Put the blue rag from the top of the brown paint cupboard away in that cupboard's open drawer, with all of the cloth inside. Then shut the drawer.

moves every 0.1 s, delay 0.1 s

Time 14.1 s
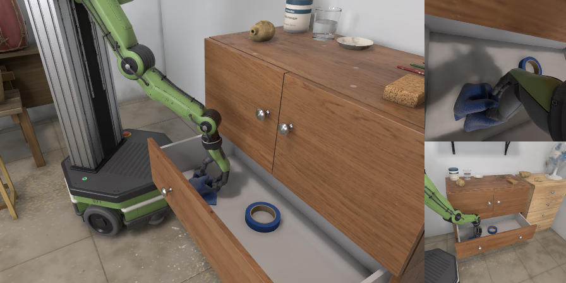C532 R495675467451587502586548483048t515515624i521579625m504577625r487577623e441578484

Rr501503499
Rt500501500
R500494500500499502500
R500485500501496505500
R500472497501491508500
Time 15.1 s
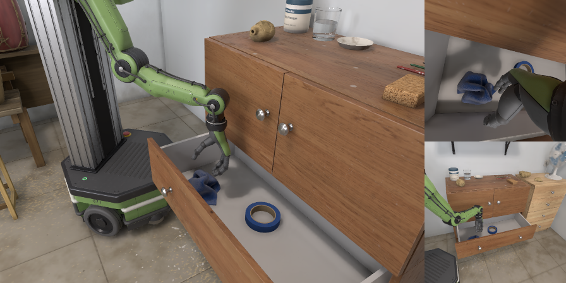C532 R490648456439578485578562501091t515495624i521600626m504600626r488600622e435580481

R477462465491491498500i500509498m500510499r500509500
R473466463488491495500m500504500r500505500
R471470463486492493500
R469475463485493492500
R468481463485493491500
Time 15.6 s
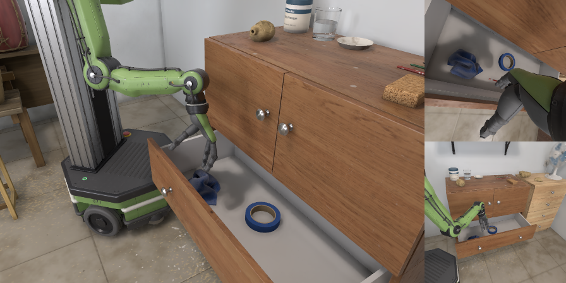C532 R479633439450578462584554500096t515488623i521603625m504607625r488607622e413583473

R467488464485492491500
R467497465485491490500
R467506465487491490500
R469516467490490490500
R474523470493489490500
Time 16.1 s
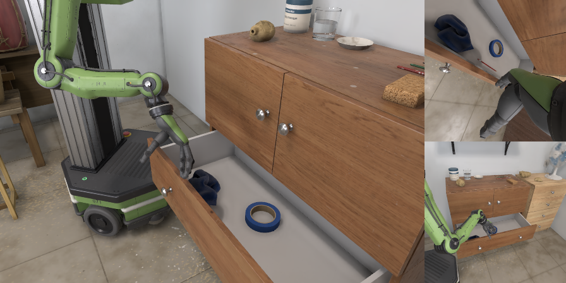C532 R463633421471573438592539502096t515488623i521603625m504607625r488607622e385576461

R478529475495489490500
R483533479497489490500
R488535484499489490500
R494536489499489490500
R498537495499490490500
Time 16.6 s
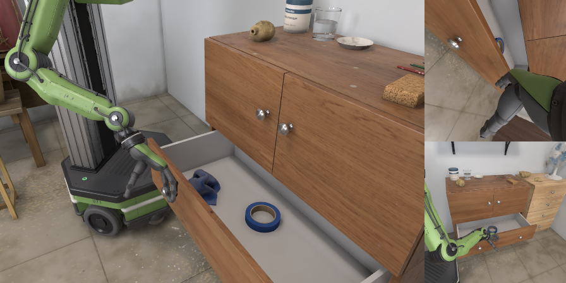C532 R456652410499572431596521521096t515488623i521604625m504607625r488607622e375572458

R502537499498491489500
R504533502498492490500
R504526504498494491500
R503516504499496494500
R501507503
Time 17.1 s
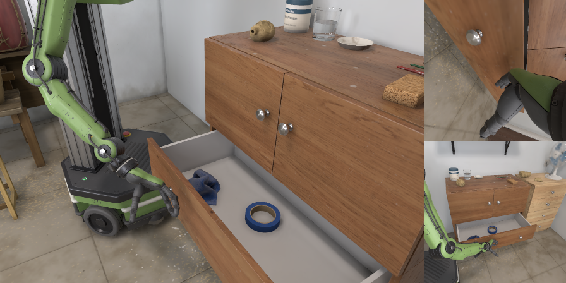C532 R458665411516569430595509530096t515488623i521604625m504607625r488607622e383578464

hold
R500500501500500500500
hold
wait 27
R508500504
R516500509
